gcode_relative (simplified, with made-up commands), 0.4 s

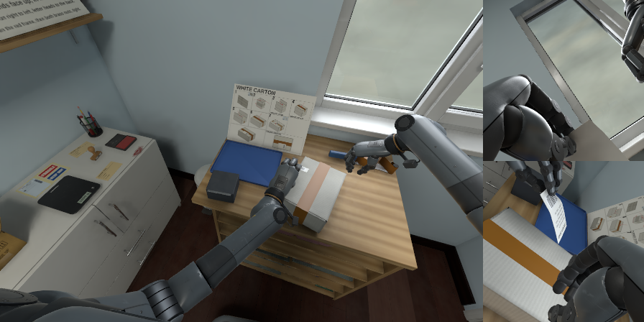R 647 -315 225, -2 -5 -100, 42 90 -5, 13, tips 17 32 123, 25 62 125, 6 61 124, -14 62 121. L 622 -107 225, 84 -34 -42, -39 15 -91, 0, tips 17 -40 123, 24 -52 125, 6 -52 125, -13 -47 120. Base. Camera 128 12 781, 66 11 -74, 16 -99 0

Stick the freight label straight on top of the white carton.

T1 G91 G1 X0.0 Y0.0 Z0.0 A0.0 B0.0 C0.0 S13.1
T2 G91 G1 X19.8 Y-39.7 Z-15.1 A0.3 B0.3 C-2.7 S0.6
